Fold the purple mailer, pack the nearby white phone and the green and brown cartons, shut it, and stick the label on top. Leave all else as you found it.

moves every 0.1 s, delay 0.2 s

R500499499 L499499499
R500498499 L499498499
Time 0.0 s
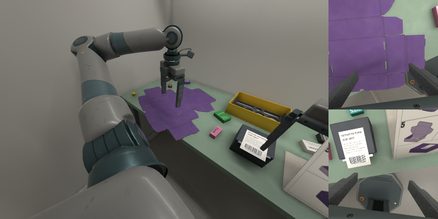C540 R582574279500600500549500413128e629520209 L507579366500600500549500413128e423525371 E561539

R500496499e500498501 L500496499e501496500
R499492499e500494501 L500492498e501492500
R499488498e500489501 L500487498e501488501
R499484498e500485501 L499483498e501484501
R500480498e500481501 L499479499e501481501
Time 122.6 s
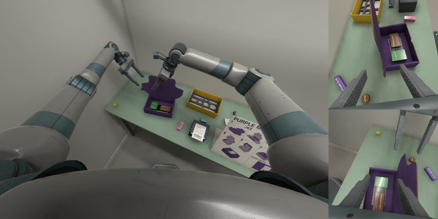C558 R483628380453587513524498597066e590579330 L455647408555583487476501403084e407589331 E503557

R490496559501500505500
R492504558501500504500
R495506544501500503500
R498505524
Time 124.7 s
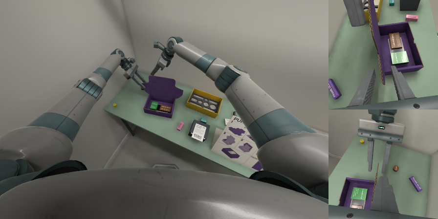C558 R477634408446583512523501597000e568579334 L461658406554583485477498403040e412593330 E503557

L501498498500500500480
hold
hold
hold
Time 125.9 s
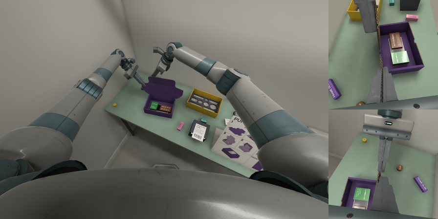C558 R476637403445583512523501597000e572582333 L462658405555583486476499403002e412594330 E503557

R494539473
R497539481
R498536486
R499530490
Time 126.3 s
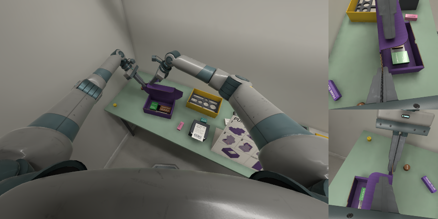C558 R473644394445582513524500597000e576588330 L462658405555583486475500403002e412594330 E503557

R500514494
R503487490
R509464484e518483504
R526456483e534479501
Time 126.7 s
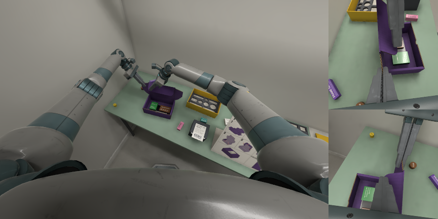C558 R472653391445583512523501597000e575593328 L461658406554583485477498403002e413593331 E503557

R545461485500500500510e546481496
R560471487500500500507
R566477489500500500520
R569483492
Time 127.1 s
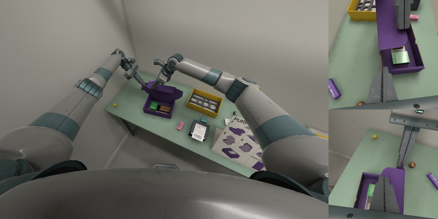C558 R479642386445583512523501597010e586588328 L462658406554583486477498403002e413593330 E503557

R569488494499499500540
R569498498499499500525
R568506502499500500521
R567514506500500500500e534501479
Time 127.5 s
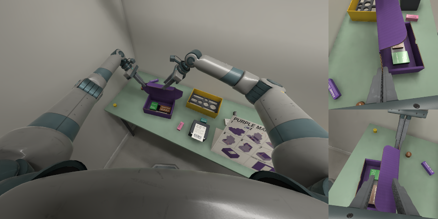C558 R501636384445583512523501597050e605585322 L461658406554583486477498403002e413593330 E503557

R564518509e528502481
R553527510e517507485
R536536510e504513491
R509545509
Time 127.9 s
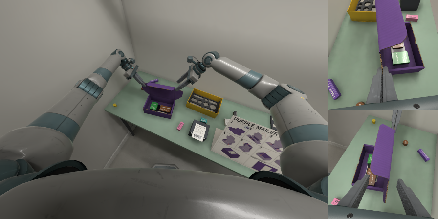C558 R524639386445583512523501597071e618585314 L461658406554583486477498403002e412593331 E503557

R487548508
R481536504
hold
hold
